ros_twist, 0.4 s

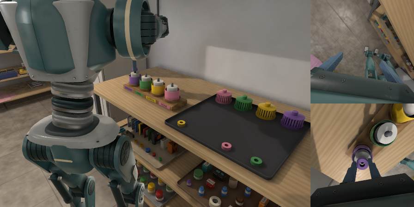R 591 -51 134, 0 0 -100, -96 -28 0, 33. L 302 284 257, 0 0 -100, 0 -100 0, 110. Base. Camera -576 -379 502, 88 16 -45, 16 -99 -2

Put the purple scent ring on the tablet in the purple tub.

right_twist: {linear: {x: -0.001, y: 0.000, z: -0.039}, angular: {x: 0.02, y: 0.00, z: 0.02}}
right_gripper: {position: 0.027}
left_twist: {linear: {x: 0.000, y: 0.000, z: 0.000}, angular: {x: 0.00, y: 0.00, z: 0.00}}
left_gripper: {position: 0.110}
cmd_vel: {linear: {x: 0.000, y: 0.000}, angular: {z: 0.000}}
